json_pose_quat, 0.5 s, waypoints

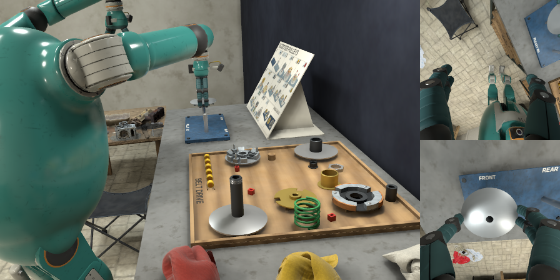R 628 -99 95, 0 1 -100, -84 -53 -1, 91, tips 0 -55 146, 12 53 146, -12 52 147. L 488 149 284, 0 0 -100, 0 -100 0, 126, tips 0 75 145, 12 -74 147, -12 -74 147. Base. Camera -552 -873 441, 79 51 -34, 52 -85 -7
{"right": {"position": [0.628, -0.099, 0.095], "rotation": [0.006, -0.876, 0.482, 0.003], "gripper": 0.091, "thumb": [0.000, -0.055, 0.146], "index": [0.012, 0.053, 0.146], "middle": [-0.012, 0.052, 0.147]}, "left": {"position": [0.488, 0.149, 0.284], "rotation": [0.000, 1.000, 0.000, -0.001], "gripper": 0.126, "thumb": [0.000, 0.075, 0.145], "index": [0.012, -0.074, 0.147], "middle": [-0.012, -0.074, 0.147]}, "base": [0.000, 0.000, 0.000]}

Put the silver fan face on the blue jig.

{"right": {"position": [0.627, -0.098, 0.081], "rotation": [0.005, -0.876, 0.482, 0.003], "gripper": 0.076, "thumb": [0.000, -0.018, 0.141], "index": [0.012, 0.022, 0.144], "middle": [-0.012, 0.022, 0.144]}}
